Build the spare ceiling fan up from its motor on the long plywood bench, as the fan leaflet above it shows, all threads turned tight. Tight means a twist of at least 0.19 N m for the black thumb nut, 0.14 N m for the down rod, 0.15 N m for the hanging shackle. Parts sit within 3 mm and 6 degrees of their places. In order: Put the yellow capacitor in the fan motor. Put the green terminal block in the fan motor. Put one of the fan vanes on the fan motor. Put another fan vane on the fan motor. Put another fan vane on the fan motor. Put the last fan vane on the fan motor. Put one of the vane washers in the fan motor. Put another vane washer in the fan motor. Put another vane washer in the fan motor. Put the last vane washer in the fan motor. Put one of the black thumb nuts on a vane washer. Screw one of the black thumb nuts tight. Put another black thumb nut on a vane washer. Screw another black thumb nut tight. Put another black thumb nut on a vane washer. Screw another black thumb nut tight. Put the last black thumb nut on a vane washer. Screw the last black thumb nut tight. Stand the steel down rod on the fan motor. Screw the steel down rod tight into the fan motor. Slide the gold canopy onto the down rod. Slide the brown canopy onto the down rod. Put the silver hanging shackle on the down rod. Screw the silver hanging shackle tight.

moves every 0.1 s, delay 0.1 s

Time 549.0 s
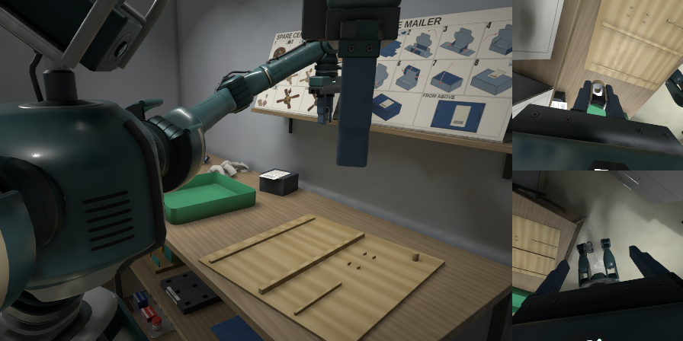C515 R521517328500600501477501403110e460473287 L549538519500600500434500425025e485516498

L500500500500500500500
L500500500
hold
hold
B497503503
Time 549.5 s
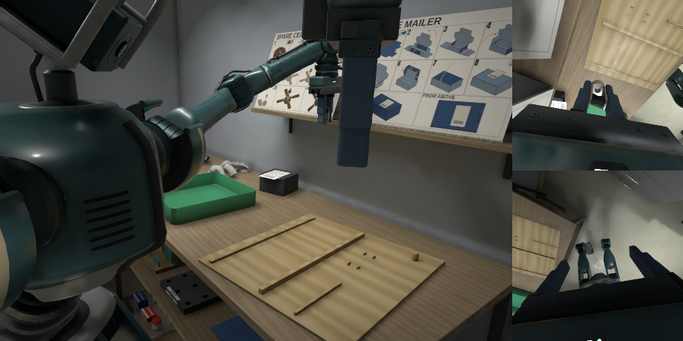C515 R521517328500600501477501403110e460473287 L550539519500600500434500425025e485516498

B493508507
B488513512
B484518517
B480523522
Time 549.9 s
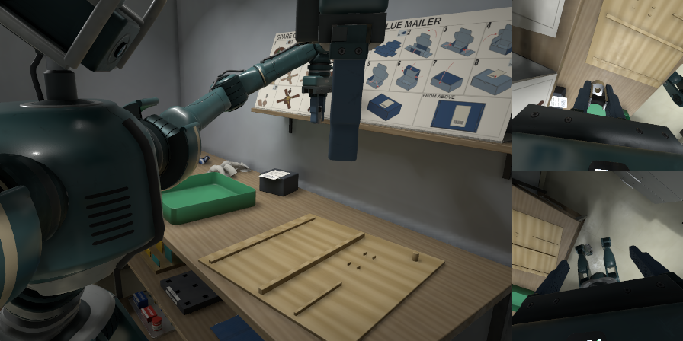C515 R520517337500600501480501402110e459473294 L542539529500600500436500423025e478516505

B476527526
B472530529
B470533532
B468535534
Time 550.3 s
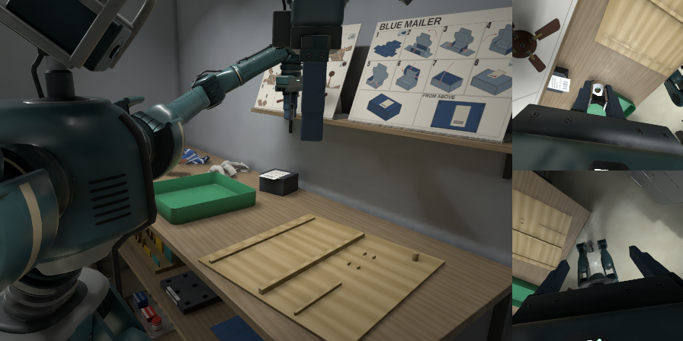C515 R515517356500600501487501401110e458473307 L523539549500600500442500418025e465516518

B467536535
B466536535
B467535535
B468534534
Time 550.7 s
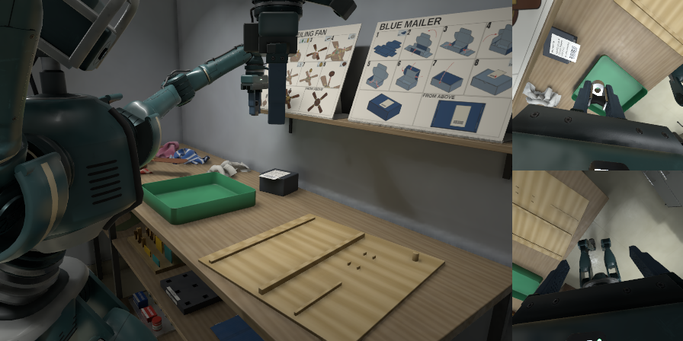C515 R506517383500600501498501400110e455473328 L494539576500600499451500413025e440516539

B470532532
B473530529
B476526525
B480522521
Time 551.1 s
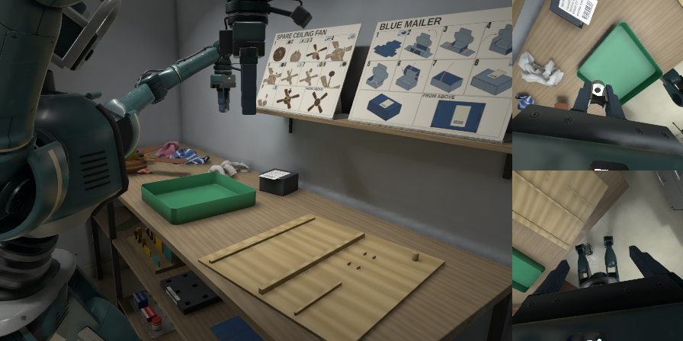C515 R495517409500600501508501400110e449473351 L464539599500600499460500408025e409516559

B484518517
B489513512
B494507507
B498503503
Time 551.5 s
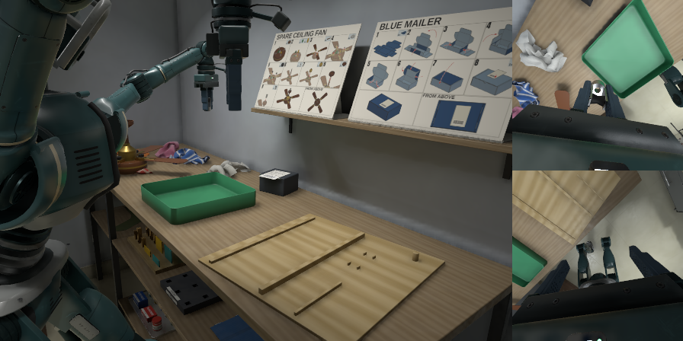C515 R490516418500600501511501401110e446473358 L452539607500600499463499407025e400516564

B499503503
B497507505
B495513509
B493518513
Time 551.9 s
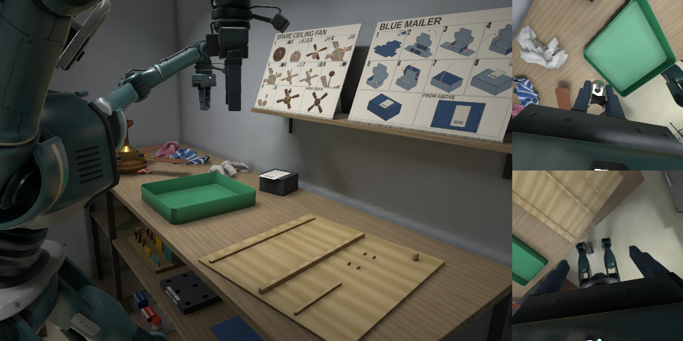C515 R489517422500600501513501401110e446473362 L448538610500600500465500406025e395515568

B491522516
B490525518
B489528520
B488531523
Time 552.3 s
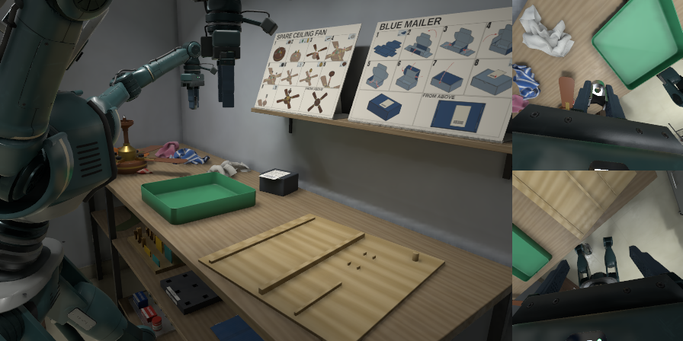C515 R485517435500600501517501402110e445473371 L435538621500600500469500405025e387516575

B486534525
B485536526
B485537527
B485537528
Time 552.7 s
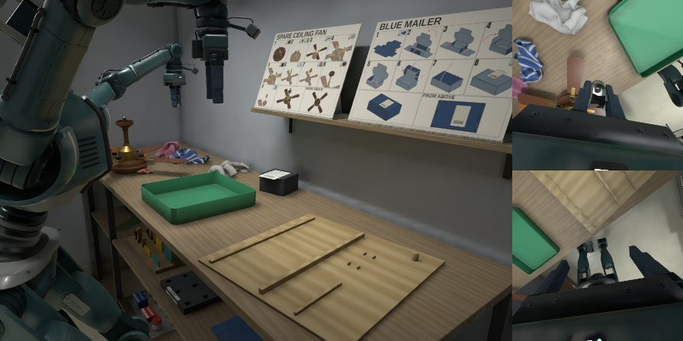C515 R475517459500600501526501403110e440473394 L410539641500600500477500403025e364516591

B485538528
B485538528
B485537527
B485535526
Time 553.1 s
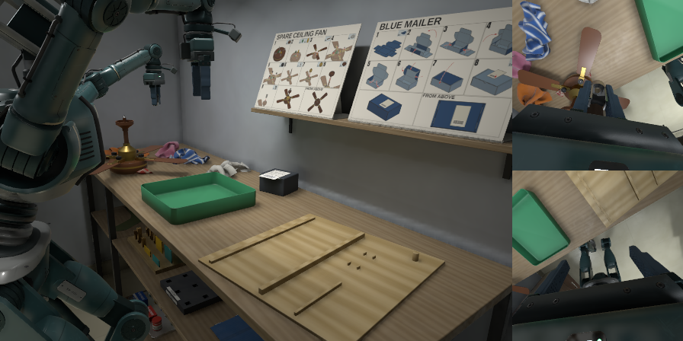C515 R466517479500600501533501405110e436473409 L387539655500600500484500401025e348516601

B486534525
B487531523
B489529521
B490525519
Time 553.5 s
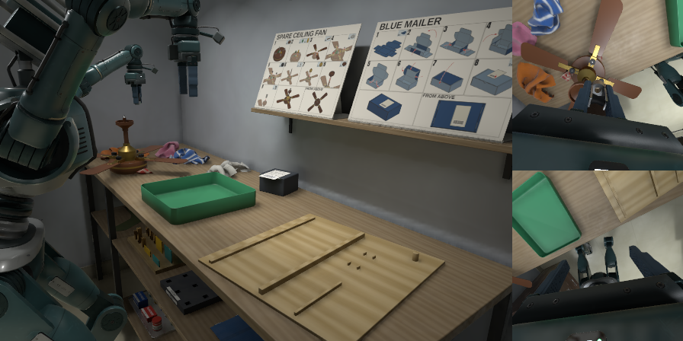C515 R454517499500600501540501408110e429473429 L361539669500600499492500400025e323516613

B492521516
B493517513
B495513509
B497509506
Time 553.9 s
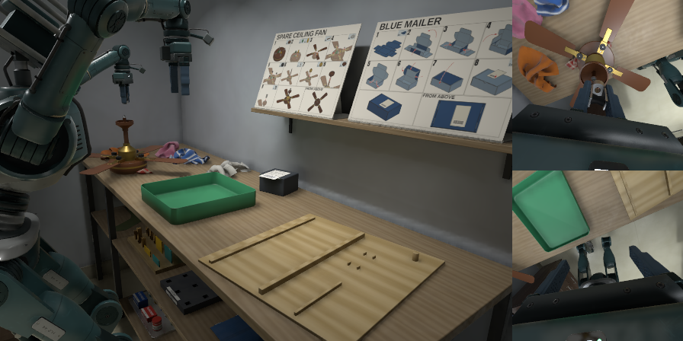C515 R447517509500600501544501410110e425473439 L348539675500600500496500400025e312516618

hold
hold
hold
hold
